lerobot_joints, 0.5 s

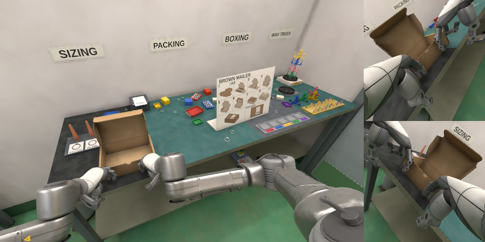R joints 37 41 -67 122 7 -71 67, 566 -68 849, 15 6 -99, 93 34 16, 63, tips 12 11 134, 25 90 135, 7 90 135, -11 43 71. L joints 51 54 -84 121 9 -52 77, 575 98 849, 14 -8 -99, -87 47 -17, 63, tips 12 -11 134, 26 -91 135, 7 -90 135, -11 -43 71. Torso joints 734. Base. Head -23 37. Camera 135 -33 1447, 74 -31 -60, -39 -92 0
{"right_j1.pos": 37.1, "right_j2.pos": 41.2, "right_j3.pos": -66.8, "right_j4.pos": 122.2, "right_j5.pos": 7.4, "right_j6.pos": -70.9, "right_j7.pos": 66.7, "right_grip.pos": 61, "right_thumb_x.pos": 12.1, "right_thumb_y.pos": 11.1, "right_thumb_z.pos": 133.9, "right_index_x.pos": 25.4, "right_index_y.pos": 90.5, "right_index_z.pos": 135.5, "right_middle_x.pos": 7.2, "right_middle_y.pos": 90.4, "right_middle_z.pos": 134.9, "right_ring_x.pos": -10.6, "right_ring_y.pos": 43.0, "right_ring_z.pos": 71.1, "left_j1.pos": 51.4, "left_j2.pos": 54.2, "left_j3.pos": -84.4, "left_j4.pos": 121.3, "left_j5.pos": 9.0, "left_j6.pos": -52.4, "left_j7.pos": 77.1, "left_grip.pos": 61, "left_thumb_x.pos": 12.2, "left_thumb_y.pos": -11.3, "left_thumb_z.pos": 133.6, "left_index_x.pos": 25.6, "left_index_y.pos": -91.0, "left_index_z.pos": 135.4, "left_middle_x.pos": 6.8, "left_middle_y.pos": -90.2, "left_middle_z.pos": 135.0, "left_ring_x.pos": -10.7, "left_ring_y.pos": -43.3, "left_ring_z.pos": 71.3, "t1.pos": 734.0, "forward.pos": 0.0, "left.pos": 0.0, "turn_left.pos": 0.0, "pan.pos": -22.7, "tilt.pos": 36.9}

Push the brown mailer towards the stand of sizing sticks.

{"right_j1.pos": 42.1, "right_j2.pos": 42.7, "right_j3.pos": -65.7, "right_j4.pos": 113.9, "right_j5.pos": 15.1, "right_j6.pos": -60.9, "right_j7.pos": 61.7, "right_grip.pos": 61, "right_thumb_x.pos": 12.0, "right_thumb_y.pos": 11.6, "right_thumb_z.pos": 134.0, "right_index_x.pos": 25.3, "right_index_y.pos": 91.2, "right_index_z.pos": 135.5, "right_middle_x.pos": 7.2, "right_middle_y.pos": 90.6, "right_middle_z.pos": 134.9, "right_ring_x.pos": -10.6, "right_ring_y.pos": 43.0, "right_ring_z.pos": 71.2, "left_j1.pos": 55.2, "left_j2.pos": 50.7, "left_j3.pos": -84.0, "left_j4.pos": 114.1, "left_j5.pos": 13.0, "left_j6.pos": -51.5, "left_j7.pos": 77.8, "left_grip.pos": 60, "left_thumb_x.pos": 11.7, "left_thumb_y.pos": -12.2, "left_thumb_z.pos": 133.7, "left_index_x.pos": 25.5, "left_index_y.pos": -91.1, "left_index_z.pos": 135.4, "left_middle_x.pos": 6.8, "left_middle_y.pos": -89.6, "left_middle_z.pos": 135.0, "left_ring_x.pos": -10.7, "left_ring_y.pos": -43.3, "left_ring_z.pos": 71.4, "t1.pos": 733.0, "forward.pos": 0.0, "left.pos": -0.1, "turn_left.pos": 0.0, "pan.pos": -22.7, "tilt.pos": 36.9}
